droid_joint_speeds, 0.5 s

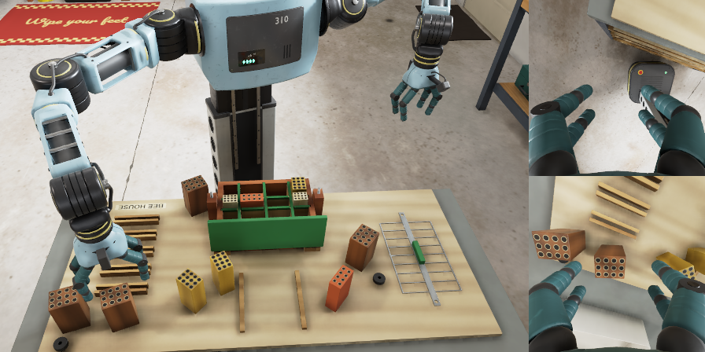R joints 86 64 -88 72 -90 88 94, 519 -457 1000, -1 1 -100, -7 100 1, 86, tips 19 -51 131, 19 51 131, -19 51 131, -19 -51 131. L joints 35 115 -38 141 -78 74 -56, 293 349 1038, 0 0 -100, 0 -100 0, 59, tips 19 38 131, 19 -38 131, -19 -38 131, -19 38 131. Torso joints 757. Base. Camera 1057 -367 1681, -69 27 -67, 36 93 0

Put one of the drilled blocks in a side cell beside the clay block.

[-0.08, -0.03, -0.01, -0.07, 0.01, -0.09, 0.00, 0.23, 0.000, 0.000, 0.000, 0.000, 0.000, 0.000, 0.000, 0.000, 0.000, 0.000, 0.000, 0.000, 0.00, 0.00, 0.00, 0.00, 0.00, 0.00, 0.00, 0.46, 0.000, 0.000, 0.000, 0.000, 0.000, 0.000, 0.000, 0.000, 0.000, 0.000, 0.000, 0.000, 0.000, 0.000, 0.000, 0.000]
